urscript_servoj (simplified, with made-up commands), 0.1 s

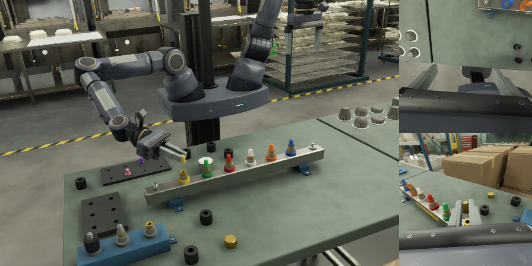R joints 76 68 61 91 19 28 -116, 579 -331 971, 75 62 -24, 64 -77 0, 12. L joints -12 7 4 97 -20 82 19, 395 206 1186, 0 0 -100, 0 -100 0, 110. Torso joints 585. Base. Camera 1429 -552 1437, -86 29 -41, 34 94 -7
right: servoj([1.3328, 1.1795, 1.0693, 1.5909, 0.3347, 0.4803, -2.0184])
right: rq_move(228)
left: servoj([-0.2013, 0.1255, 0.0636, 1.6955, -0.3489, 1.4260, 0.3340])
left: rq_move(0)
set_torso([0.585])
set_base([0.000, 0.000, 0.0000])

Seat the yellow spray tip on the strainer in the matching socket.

right: servoj([1.3329, 1.1867, 1.0668, 1.5860, 0.3318, 0.4825, -2.0221])
right: rq_move(236)
